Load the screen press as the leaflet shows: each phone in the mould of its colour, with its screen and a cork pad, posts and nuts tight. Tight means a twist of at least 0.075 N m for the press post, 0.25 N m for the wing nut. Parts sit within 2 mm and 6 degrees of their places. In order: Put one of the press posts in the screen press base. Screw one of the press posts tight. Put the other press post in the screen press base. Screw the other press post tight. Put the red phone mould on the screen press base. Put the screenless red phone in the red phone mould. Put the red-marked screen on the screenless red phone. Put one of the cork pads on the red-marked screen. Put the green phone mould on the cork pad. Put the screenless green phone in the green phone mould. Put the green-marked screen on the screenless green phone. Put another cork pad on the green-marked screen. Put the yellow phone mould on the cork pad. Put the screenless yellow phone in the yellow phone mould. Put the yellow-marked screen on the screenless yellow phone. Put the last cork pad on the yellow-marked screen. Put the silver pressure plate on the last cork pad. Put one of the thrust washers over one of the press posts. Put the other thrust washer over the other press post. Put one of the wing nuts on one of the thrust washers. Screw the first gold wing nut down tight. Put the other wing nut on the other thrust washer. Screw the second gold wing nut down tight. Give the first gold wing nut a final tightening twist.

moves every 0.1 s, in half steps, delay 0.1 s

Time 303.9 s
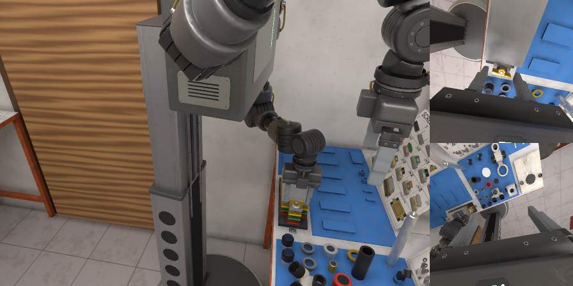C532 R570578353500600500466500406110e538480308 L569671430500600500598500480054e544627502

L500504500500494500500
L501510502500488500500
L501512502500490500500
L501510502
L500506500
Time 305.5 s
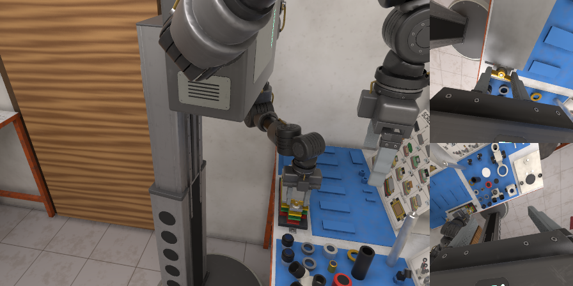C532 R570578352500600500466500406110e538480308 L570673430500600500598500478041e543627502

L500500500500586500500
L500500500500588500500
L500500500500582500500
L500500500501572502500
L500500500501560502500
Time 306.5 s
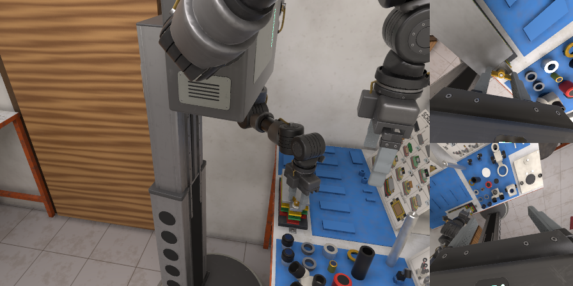C532 R570578352500600500466500406110e538480308 L570673429500600500542500409041e538627500

L500500500500502500513
hold
hold
hold
hold
hold
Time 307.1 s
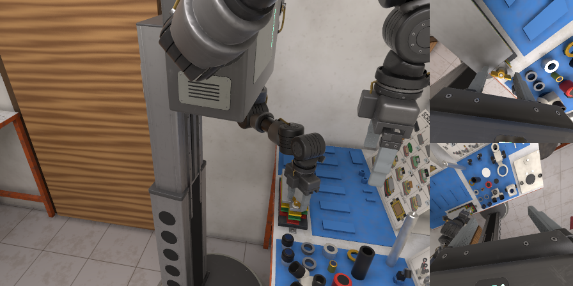C532 R570578352500600500466500406110e538480308 L570673429500600500541500409054e538627500

L498500501500492500500
L498500501500484500500
L500500500500480500500
L500498500500482500500
L500498500500488500500
hold
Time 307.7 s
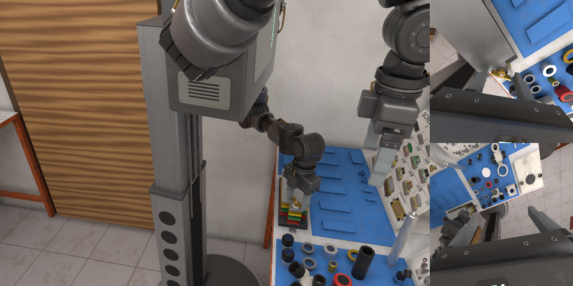C532 R570578352500600500466500406110e538480308 L569673430500600500553500415054e539627500

hold
hold
L500500500500500500478
hold
hold
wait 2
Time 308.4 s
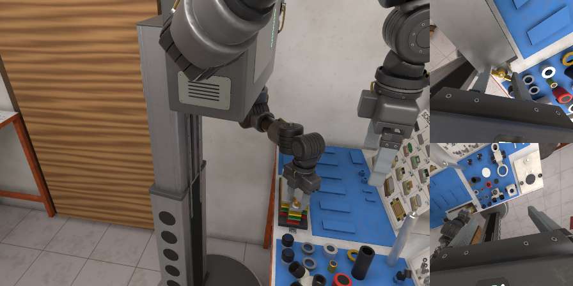C532 R570578352500600500466500406110e538480308 L570673429500600500554500416041e539627500

hold
L500500500500508500500
L500500500500522500500
L500500500500534500500
L500500500500540500500
L500500500500536500500
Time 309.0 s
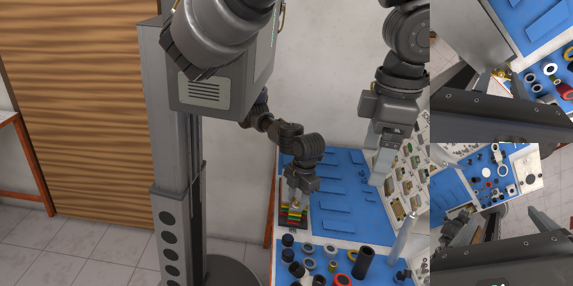C532 R570578352500600500466500406110e538480308 L570673429500600500541500409041e538627500

L498500501500530500500
L500500500500522500500
hold
hold
hold
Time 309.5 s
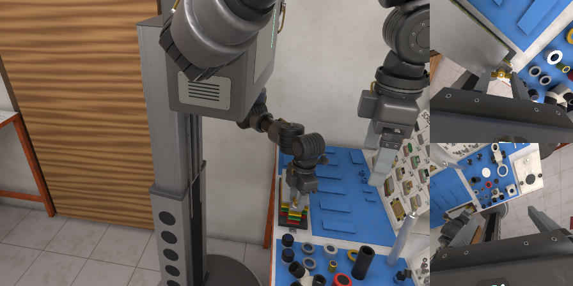C532 R570578352500600500466500406110e538480308 L570673429500600500524500403041e537627499

L500500500500502500513
hold
hold
hold
hold
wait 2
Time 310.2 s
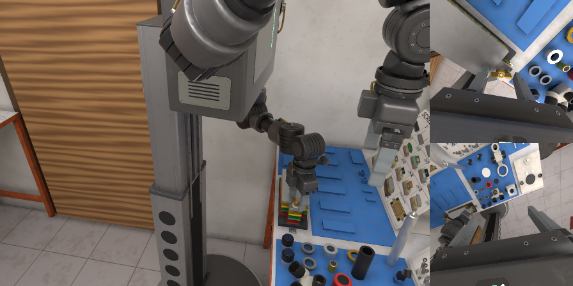C532 R570578352500600500466500406110e538480308 L570673429500600500523500403054e537627499

hold
L500470500
L503446500
L518454501
L537482502
L562498503
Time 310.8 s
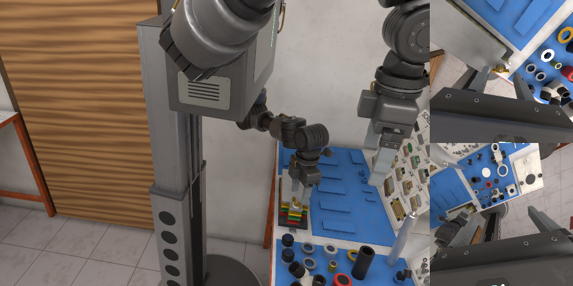C532 R570578352500600500466500406110e538480308 L573665430500600500523500403054e537627497

L582500503
L596500505
L599500505
L595500506
L586502505
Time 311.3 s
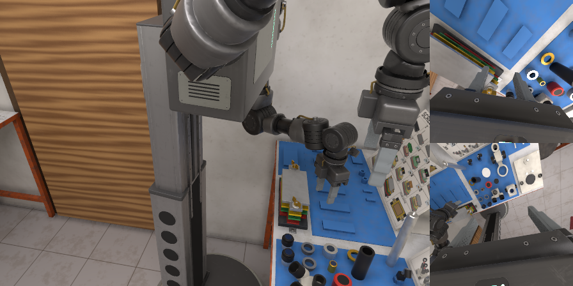C532 R570578352500600500466500406110e538480308 L596666430500600500523500403054e546627488

L562500503
L541500501
L518500501
L507500502
hold
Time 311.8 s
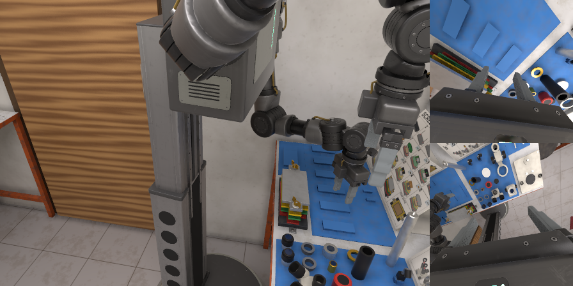C532 R570578352500600500466500406110e538480308 L605666431500600500523500403054e551626484

L500500500500500500500
hold
L500500500
hold
hold
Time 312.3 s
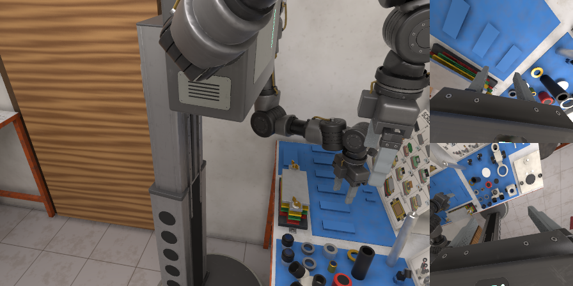C532 R570578352500600500466500406110e538480308 L606666431500600500523500403054e551626484

hold
hold
hold
hold
hold
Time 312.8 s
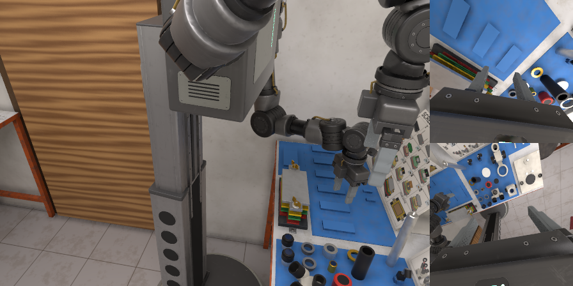C532 R570578352500600500466500406110e538480308 L605666431500600500523500403054e551626484

done
